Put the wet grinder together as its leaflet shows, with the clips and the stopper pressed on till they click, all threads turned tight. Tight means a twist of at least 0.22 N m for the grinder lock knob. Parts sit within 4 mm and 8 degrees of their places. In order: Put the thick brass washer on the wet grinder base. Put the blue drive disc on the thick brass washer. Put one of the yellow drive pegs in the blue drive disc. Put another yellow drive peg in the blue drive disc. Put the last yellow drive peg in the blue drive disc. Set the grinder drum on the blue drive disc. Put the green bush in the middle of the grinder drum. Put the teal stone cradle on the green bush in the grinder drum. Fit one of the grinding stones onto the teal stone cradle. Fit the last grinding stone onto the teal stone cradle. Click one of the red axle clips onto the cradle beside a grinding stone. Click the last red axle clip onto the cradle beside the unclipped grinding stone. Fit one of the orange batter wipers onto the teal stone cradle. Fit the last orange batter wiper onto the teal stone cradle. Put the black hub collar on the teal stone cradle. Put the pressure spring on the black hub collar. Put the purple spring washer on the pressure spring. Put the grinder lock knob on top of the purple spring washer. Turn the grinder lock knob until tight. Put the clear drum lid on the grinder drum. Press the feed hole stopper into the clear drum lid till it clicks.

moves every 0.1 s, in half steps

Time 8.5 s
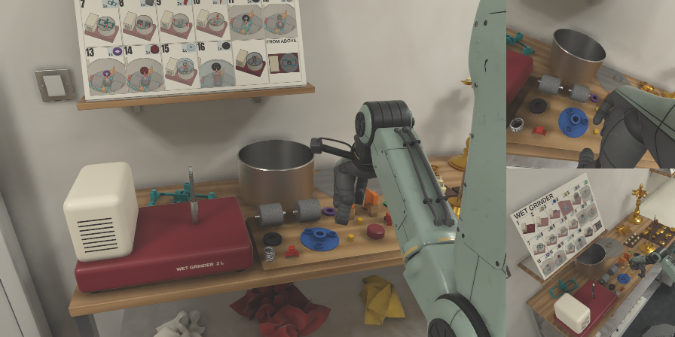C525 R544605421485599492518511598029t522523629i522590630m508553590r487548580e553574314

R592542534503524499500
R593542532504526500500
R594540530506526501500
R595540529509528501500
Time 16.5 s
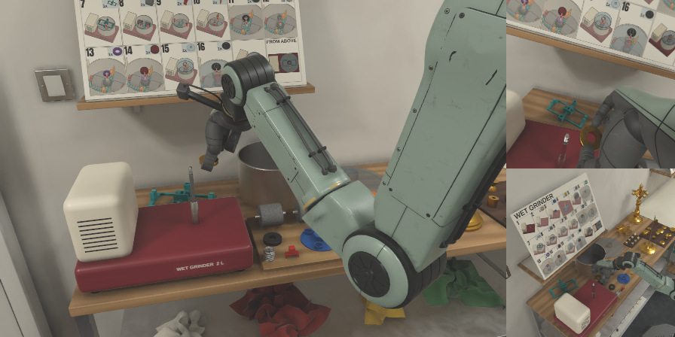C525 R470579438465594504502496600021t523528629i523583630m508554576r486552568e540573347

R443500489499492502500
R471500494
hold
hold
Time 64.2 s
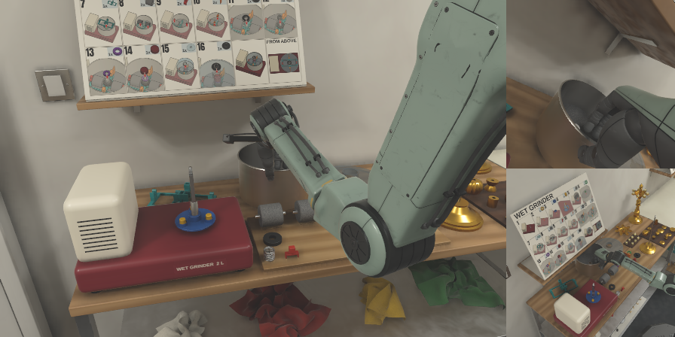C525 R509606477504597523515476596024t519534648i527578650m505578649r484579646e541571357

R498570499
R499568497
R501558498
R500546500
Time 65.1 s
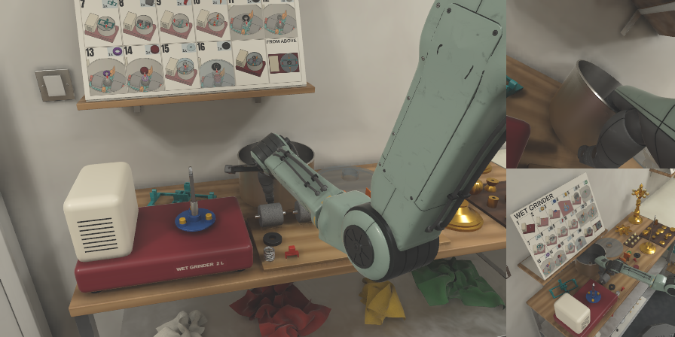C525 R509622477504597524515476596024t519534648i527578650m505578649r484578646e542571355

Rr500495500
Rt500504500i500495500m500496500r500495500
Rt500504500i500495500m500496500r500495500
Ri500495500m500496500r500495500
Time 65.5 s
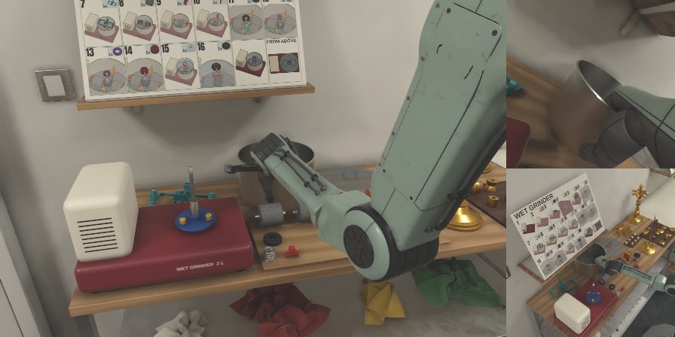C525 R509622477504597524515476596013t520539648i527571650m505572649r484572646e542571355

Rt500504500i500495500m500496500r500494500
Rt500504500i500495500m500496500r500499500
R500500500500502500500t500504500i500494500m500496500r500500499
Rt500504500i500495500m500495500
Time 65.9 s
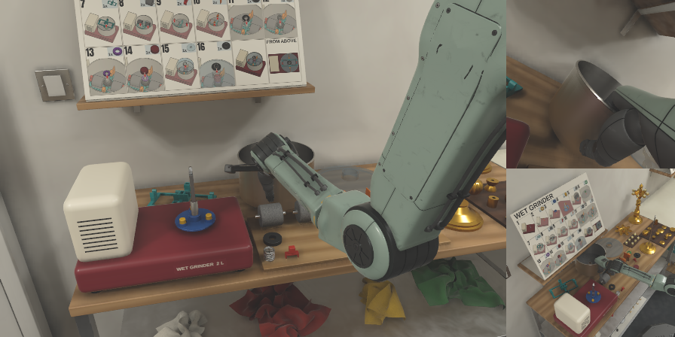C525 R509622477504597524515476596003t520544649i527565650m505567650r484570646e542571356

Rt500499500m500495500
Rt500501500m500501500
Rt501517494i500489495m501497498r500497499
Rt504533486i499480491m501493496r501496498
R499500497t506542478i498474487m501489494r501494498
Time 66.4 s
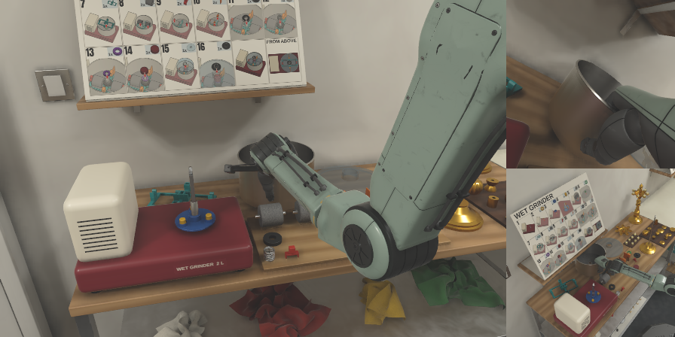C525 R509622477504597524516476596000t520547648i528563650m506564649r484570645e542571356

hold
Ri497473486m500489494
Rr500494498
hold
R500496500
R498484499504500500500
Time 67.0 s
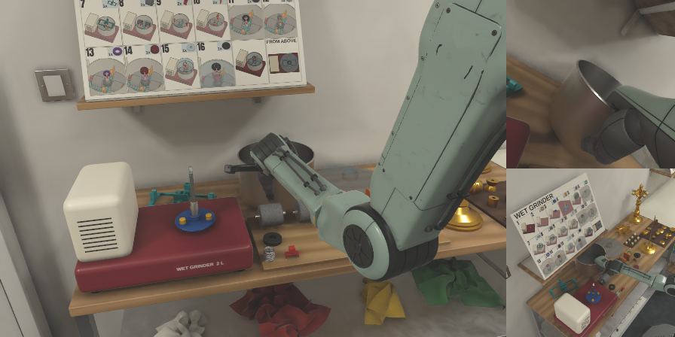C525 R509622477504597523515476596000t520548648i528563650m504564649r483570645e542571356

R498468499510500499500
R497450501513500498500
R497436501513500498500
R497412501t506543478i498476488m502492496r501495498
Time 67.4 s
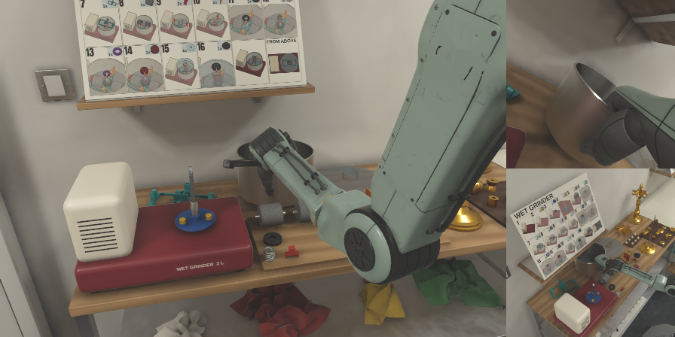C525 R508616477504597526515474595000t520544648i528560649m504562648r484568645e542572354

R500388496513502498500m502491495
R504392481513504498500
R505410464513506498500
R511436432511512497500
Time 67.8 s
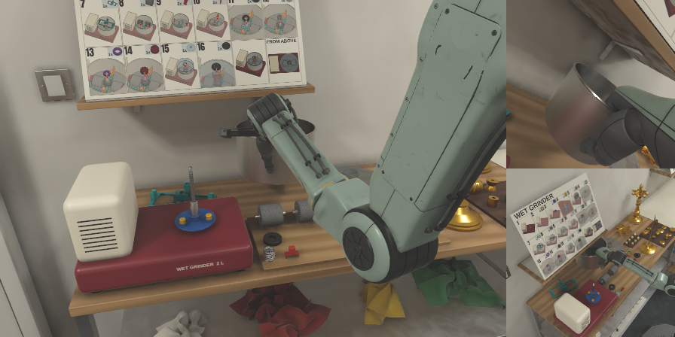C525 R508597473504597526517474595000t519544649i527560649m506561648r484568645e542572354

R513454408511518497500
R517464394512520496500
R518462392514520497500
R514460394513518498500
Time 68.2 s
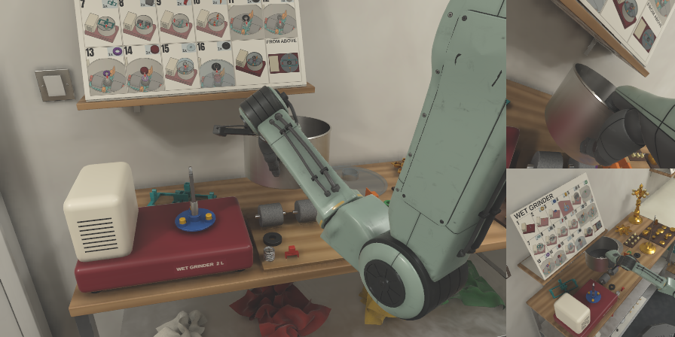C525 R511590452508596525530473592000t519544649i527560649m506561648r484568645e546574341

R507458395511516497500
R492450400510512494500
R477442407
R458434419510500494500
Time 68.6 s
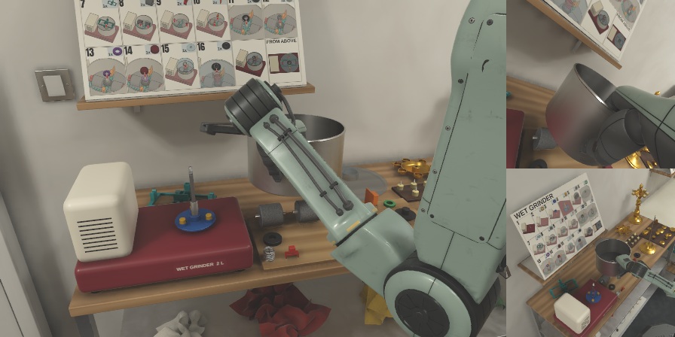C525 R510581430510596525538473589000t519544649i526560649m506561648r484567645e550575333

R442430433510494494500
R429426451510488494500
R423426465509484496500
R414426476511482497500t507545477m500493496
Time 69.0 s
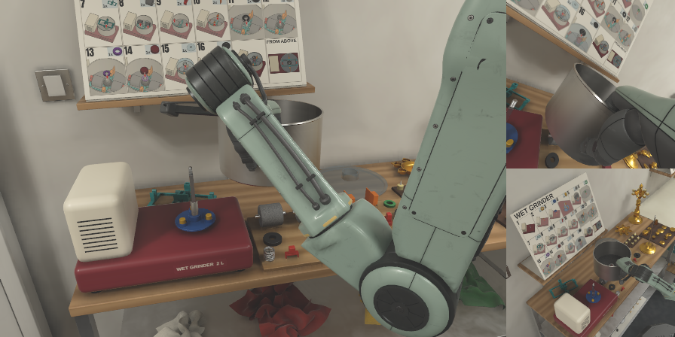C525 R495568419508596525531474591000t519543649i526560649m506561648r484568645e541574338

R412430480512480496500
R407438480511482497500
R404450477511484497500
R402472474513486498500
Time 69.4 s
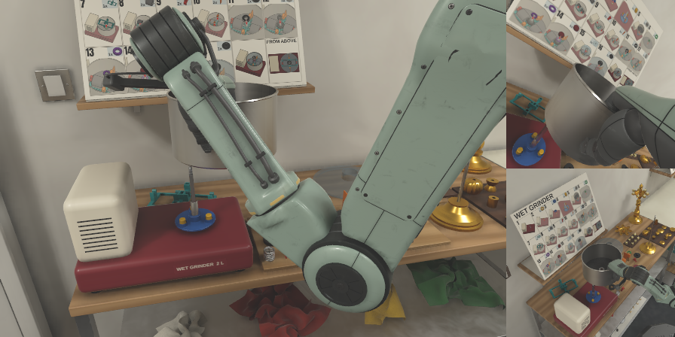C525 R474557414505596526518474595000t519544649i526560649m506561648r484568645e525570344

R405496471513492498500
R429514474
R457518482512502500500
R485510491
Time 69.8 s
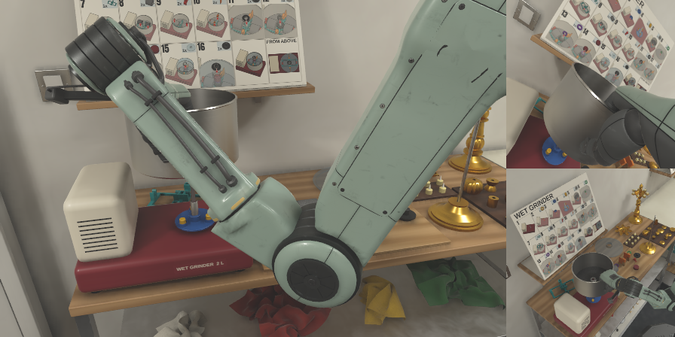C525 R457560409505596526515474595000t519543649i527559649m506561648r484569645e517568343

R500496496
hold
hold
hold
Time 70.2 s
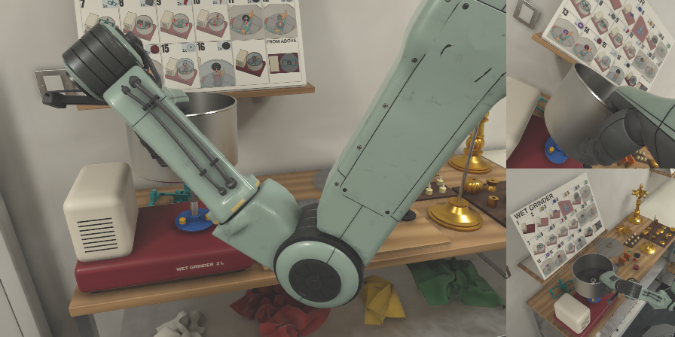C525 R457561409504597526516474595000t519543649i526559649m506561648r484568645e518568343

hold
R503486499
hold
R504486498
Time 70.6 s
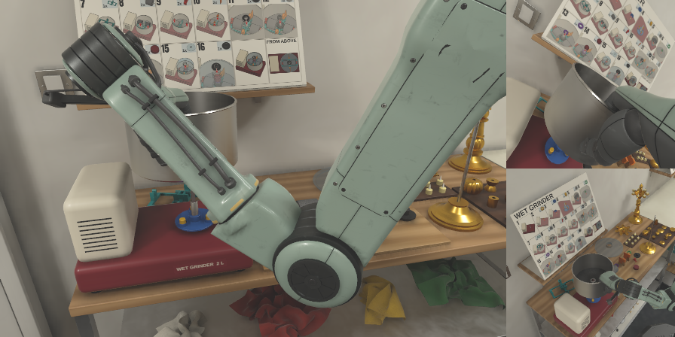C525 R457561410504597526516474595000t519543649i526559649m506561648r484568645e517568343

R502488497515500498500
hold
R502488497517500499500
R504492498520500498500
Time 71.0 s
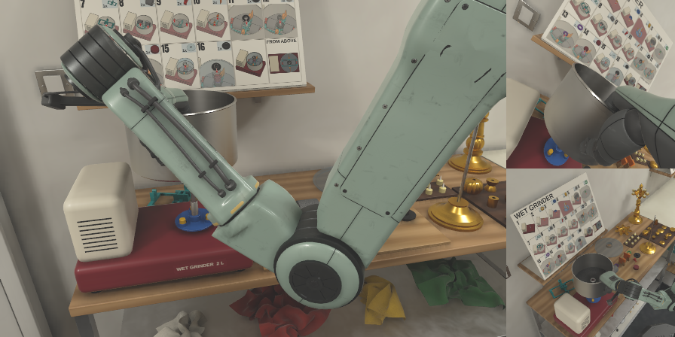C525 R457561410504596528515472595000t519543649i526559649m506561648r484568645e518568342

R505494496521502496500
R505502496521504496500
R502514497518502497500
R502524497515500498500
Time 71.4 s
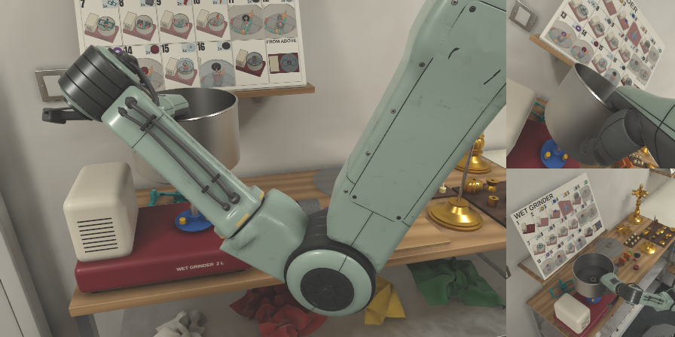C525 R458564410506594533516466593000t519543649i526559649m506561648r484568645e521569340

R502526497
R504530498
R504540498
R502546497
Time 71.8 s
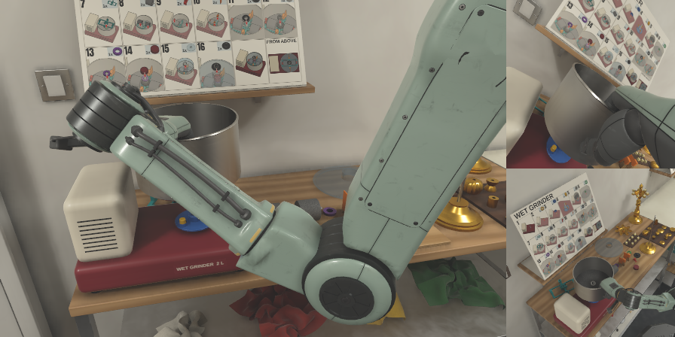C525 R457573410506594534516465592000t519543649i526560649m506561648r484567645e526571339

R504554498
R502560504
R502552501
R502538497
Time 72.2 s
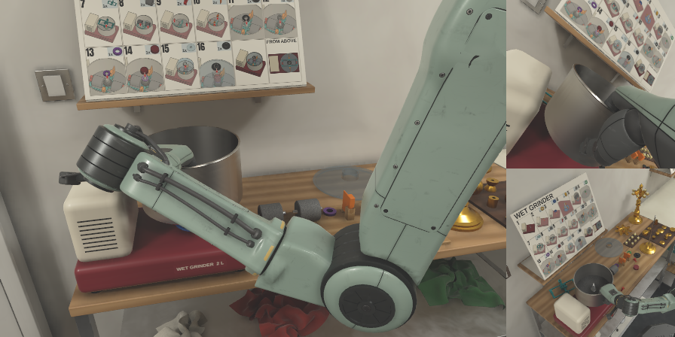C525 R457587410507594534516465592000t519543649i526559649m506560648r484567645e531573337

R502532497513500498500
R502526497
R501518498
R501506498
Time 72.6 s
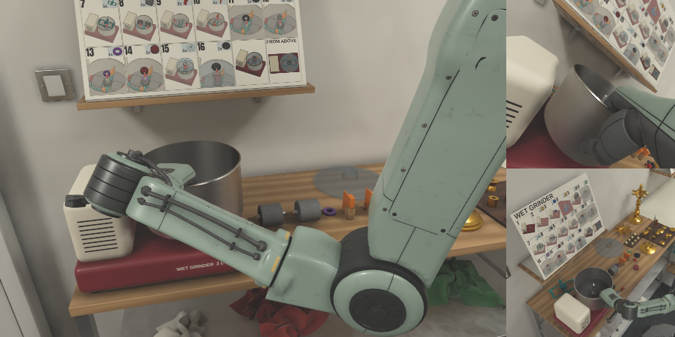C525 R458596410507594534517465592000t519543649i526559649m506560648r484567645e533573337

R502494497
hold
hold
hold
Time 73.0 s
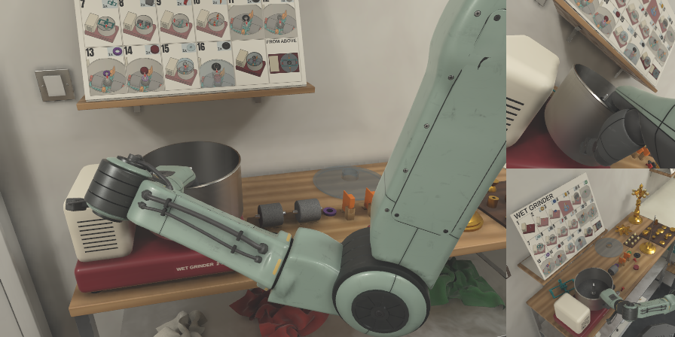C525 R458596410507593535516464592000t519543649i526559649m506560648r484567645e534573336

R501490498
hold
hold
hold
R502490497
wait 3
Rt506544478
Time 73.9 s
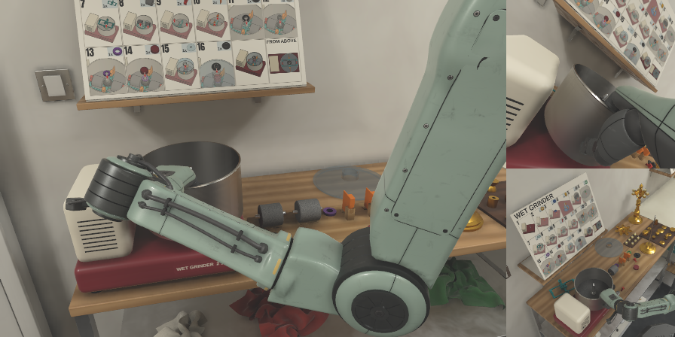C525 R458596410507594535516465592000t519543649i526559649m506560648r484567645e534573336

R501498498500500500500t502522492i500489495m500497498r500498499
Rt500499500i500501500m500501500r500501500
hold
Rt500499500r500501500
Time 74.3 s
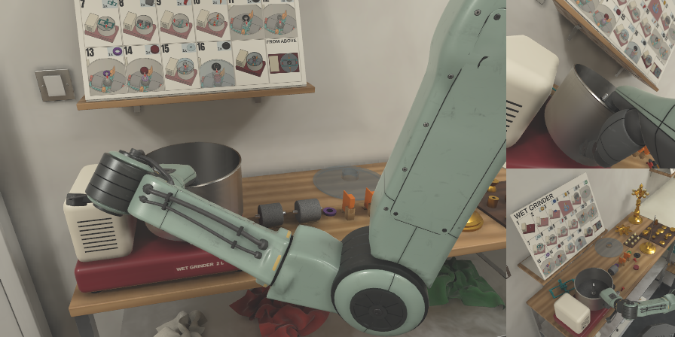C525 R458596410506594533517466593002t519540649i527561649m506562648r484569645e533573337

Ri500500499m500501500r500501500
Rt500500499i500501500m500502500r500502500
Rt500496499i500506500m500506500r500505500
Rt500494499i500513500m500510501r500509500
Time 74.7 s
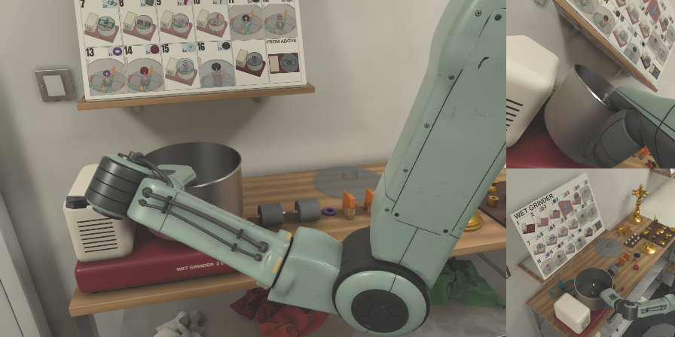C525 R458596410506594534517465592008t519538648i527565649m506566648r484572645e533573337

Rt500492500i500518500m499513502r500511500
R500502500t500496500i500517499
Rt500499500i501509500r500507501
Ri501499501m500502500r500503501
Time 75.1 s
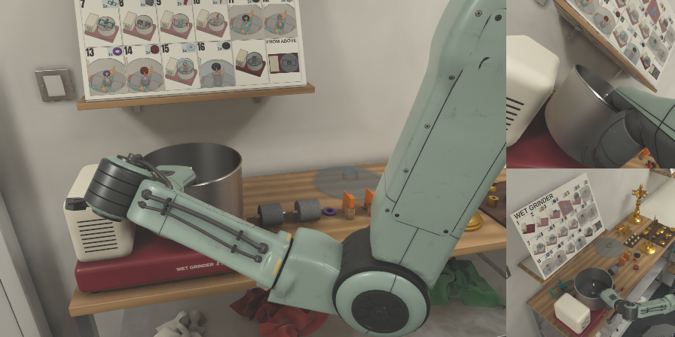C525 R458596409507594535516465592028t519533648i527583649m505577650r484583645e533573337

R501486503m500501500r500500501
R501466505i500496501r500497500
R501442505t500501500r500497500
R501422503r500497499
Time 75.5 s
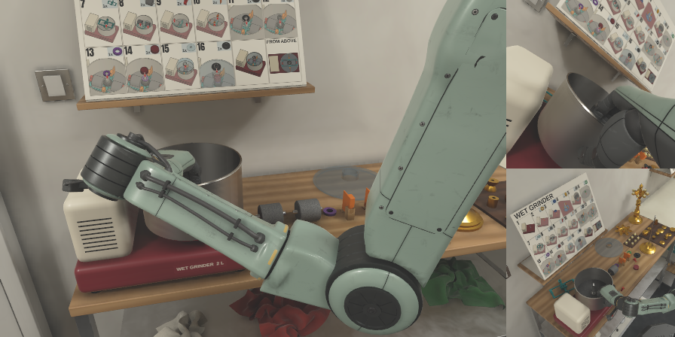C525 R458586410506594535516465592025t519534648i527579650m506578650r484581646e532573337

R503416502i500499500r500497500
R510422503
R533440508500502500500
R561460518
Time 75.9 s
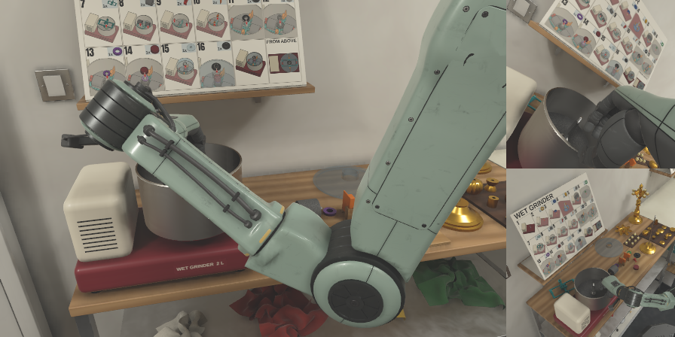C525 R463571412506594535517465592025t519534648i527578650m506578650r484579646e528572339

R583476529497504501500
R592486537496506502500
R594494542496506502500
R593498544496506502500
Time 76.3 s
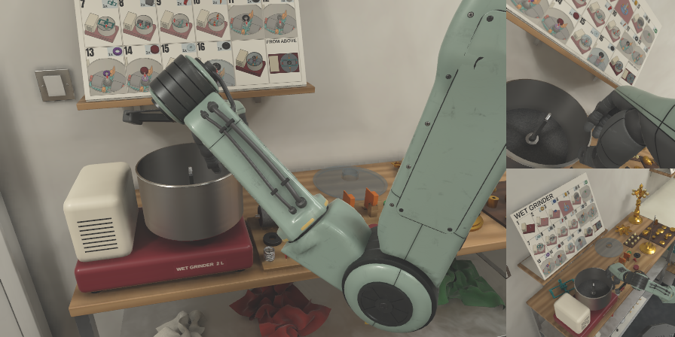C525 R483569420505595531521468593025t519534648i527578650m506578650r484579646e538574339

R592504541496506502500
R590512540498506503500
R577518535498504503500
R557518525498504503500
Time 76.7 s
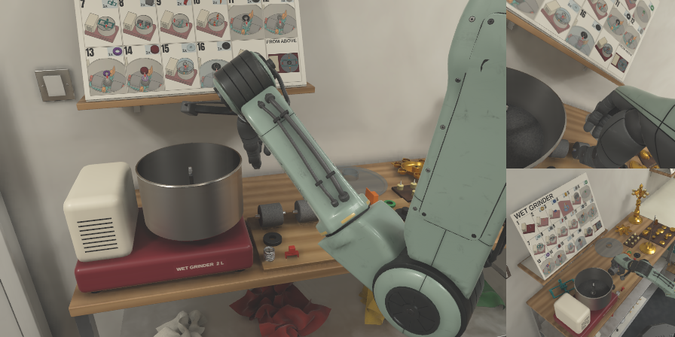C525 R502571428503596528525472593025t519534648i527578650m506578650r484579646e547575336

R534514513
R511506504
hold
hold
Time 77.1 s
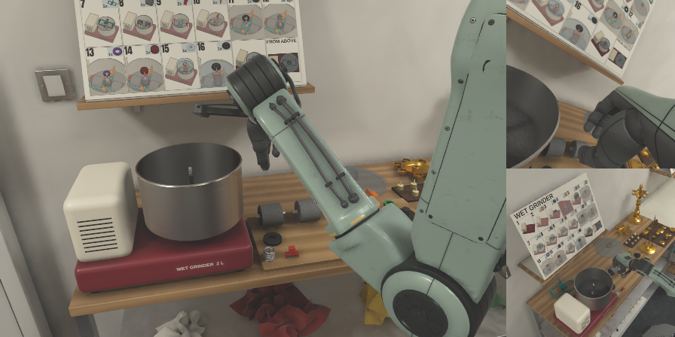C525 R504573429503596528526472593025t519534648i527578650m506578650r484579646e549575334

hold
hold
hold
R497502501
